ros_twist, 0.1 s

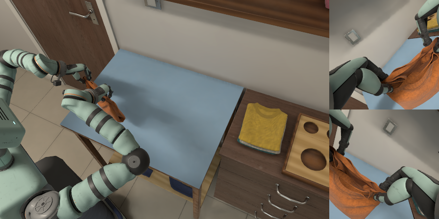R 499 9 273, 14 21 -97, 99 4 15, 2, tips 15 26 105, 19 40 105, 4 41 105. L 499 140 273, 14 -21 -97, -99 4 -15, 3, tips 10 -26 106, 18 -40 105, 5 -43 107. Base. Camera 286 -670 1125, 32 45 -83, 71 -69 -10

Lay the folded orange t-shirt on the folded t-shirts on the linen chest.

right_twist: {linear: {x: 0.003, y: -0.003, z: -0.001}, angular: {x: 0.00, y: 0.00, z: 0.00}}
right_gripper: {position: 0.000}
right_thumb: {thumb_x: 0.000, thumb_y: 0.000, thumb_z: 0.000}
right_index: {index_x: 0.000, index_y: 0.000, index_z: 0.000}
right_middle: {middle_x: 0.000, middle_y: 0.000, middle_z: 0.000}
left_twist: {linear: {x: 0.003, y: -0.003, z: -0.001}, angular: {x: 0.00, y: 0.00, z: 0.00}}
left_gripper: {position: 0.000}
left_thumb: {thumb_x: 0.000, thumb_y: 0.000, thumb_z: 0.000}
left_index: {index_x: 0.000, index_y: 0.000, index_z: 0.000}
left_middle: {middle_x: 0.000, middle_y: 0.000, middle_z: 0.000}
cmd_vel: {linear: {x: 0.083, y: -0.286}, angular: {z: 0.21}}
